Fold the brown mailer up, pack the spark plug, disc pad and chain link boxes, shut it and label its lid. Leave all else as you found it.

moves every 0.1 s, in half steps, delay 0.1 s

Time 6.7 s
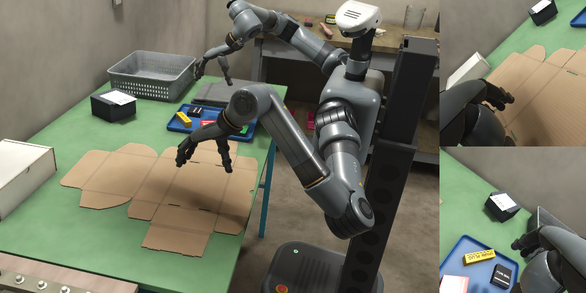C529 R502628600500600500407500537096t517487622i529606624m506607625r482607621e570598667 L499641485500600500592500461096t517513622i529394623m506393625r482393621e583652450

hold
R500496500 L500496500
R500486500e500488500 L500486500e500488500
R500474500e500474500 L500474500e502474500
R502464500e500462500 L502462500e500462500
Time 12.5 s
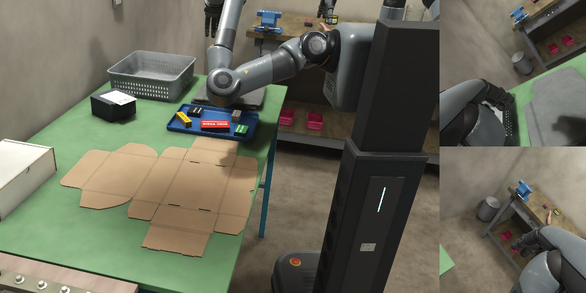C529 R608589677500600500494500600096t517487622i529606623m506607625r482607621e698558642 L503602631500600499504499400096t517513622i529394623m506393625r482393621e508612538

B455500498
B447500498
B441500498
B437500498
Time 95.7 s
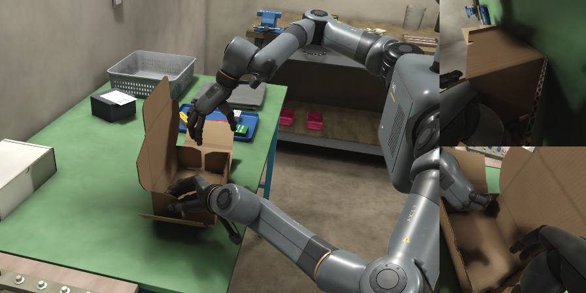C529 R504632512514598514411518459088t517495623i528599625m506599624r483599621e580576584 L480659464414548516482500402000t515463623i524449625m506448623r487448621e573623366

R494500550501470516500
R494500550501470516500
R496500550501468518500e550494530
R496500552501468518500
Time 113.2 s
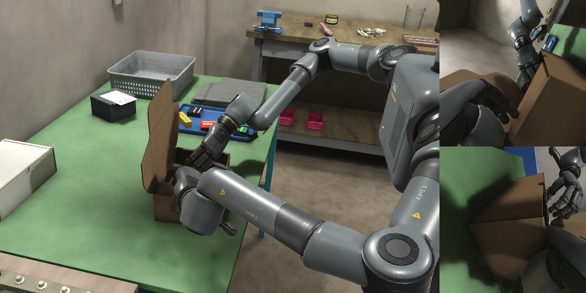C529 R491664516436576505484493402007t516535623i525561623m506557625r486561620e590598590 L483651461453573550488550414045t516484623i526423624m506422624r485422621e566607363

L498504498i500497501
Li500500501
Li500502500
L498506504496500500500t500496500m500504500r500504500
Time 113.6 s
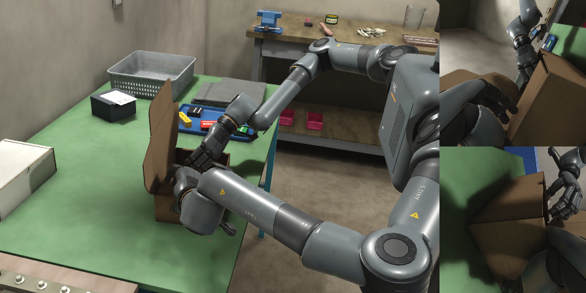C529 R491664516435576505484493402007t516536623i525561623m506558625r486561620e590598590 L483651461453573549488550414048t516484623i527417625m506422624r485422621e566607363

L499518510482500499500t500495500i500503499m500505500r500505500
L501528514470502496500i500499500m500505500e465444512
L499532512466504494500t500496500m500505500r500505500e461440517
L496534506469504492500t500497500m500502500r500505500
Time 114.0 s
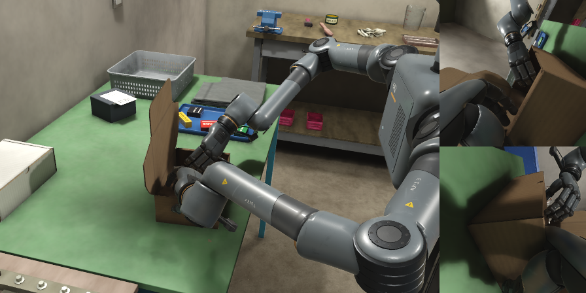C529 R491664516435576505484493402007t516536623i525561623m506558625r486561620e590598590 L483654463455579541488540409041t516480623i527418625m506427624r485426621e562601364

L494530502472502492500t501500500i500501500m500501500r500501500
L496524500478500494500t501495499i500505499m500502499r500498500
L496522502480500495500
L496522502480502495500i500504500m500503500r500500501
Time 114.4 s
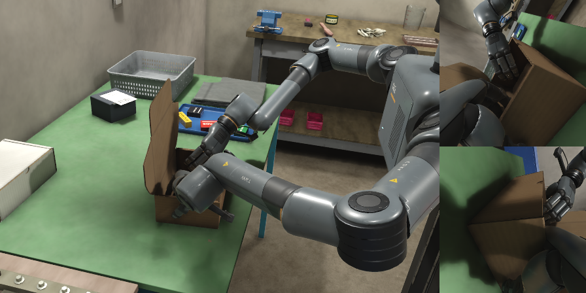C529 R491664516436576505484493402007t516536623i525561623m506558625r486561620e590599590 L483660463459588525488522403039t517478623i527418625m506426625r485429621e556594368

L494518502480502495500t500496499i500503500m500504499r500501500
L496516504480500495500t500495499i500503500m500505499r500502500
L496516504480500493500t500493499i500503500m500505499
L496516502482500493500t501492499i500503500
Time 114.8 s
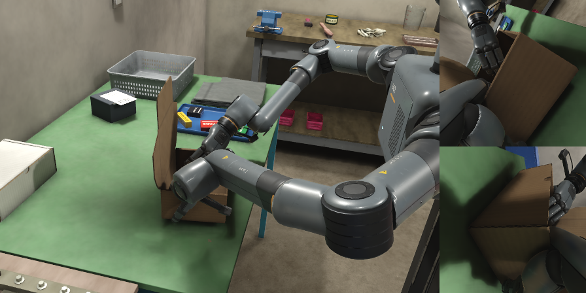C529 R491664515435576506484494402007t516536623i525561623m506559625r486562620e590600590 L483664462463592512487508401034t517476623i526423624m506427624r485429621e552592372

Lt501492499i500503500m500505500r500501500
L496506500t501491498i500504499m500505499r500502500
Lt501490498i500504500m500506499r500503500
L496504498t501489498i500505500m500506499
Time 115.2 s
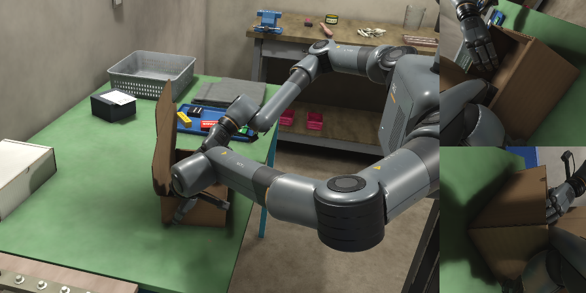C529 R491664515435576506484494402007t516536623i525561623m506559625r486562620e590600590 L483665461466594505487500401027t517472622i526426624m506430624r485431621e550592374

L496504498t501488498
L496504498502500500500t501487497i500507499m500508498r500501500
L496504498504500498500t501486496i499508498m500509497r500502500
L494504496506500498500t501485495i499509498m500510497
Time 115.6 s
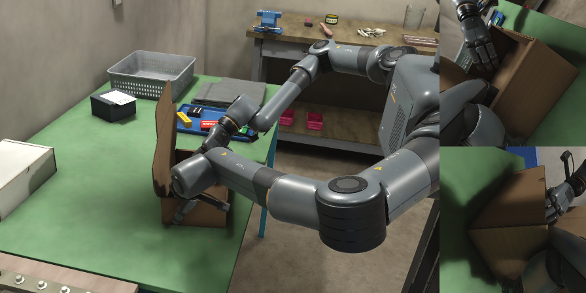C529 R491664515435576506484494402007t516536623i525561623m506559625r486562620e590600590 L483665461466594506487501401025t518470623i526427625m506431625r486433621e551592373

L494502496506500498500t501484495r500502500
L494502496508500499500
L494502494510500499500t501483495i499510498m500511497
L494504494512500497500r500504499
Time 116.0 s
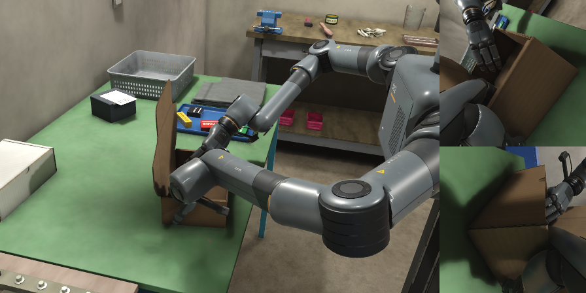C529 R492664515435576506484494402007t516536623i525561623m506559625r486562620e590600590 L483665460467594511487507401023t517469622i526428624m506431625r486433621e552593372

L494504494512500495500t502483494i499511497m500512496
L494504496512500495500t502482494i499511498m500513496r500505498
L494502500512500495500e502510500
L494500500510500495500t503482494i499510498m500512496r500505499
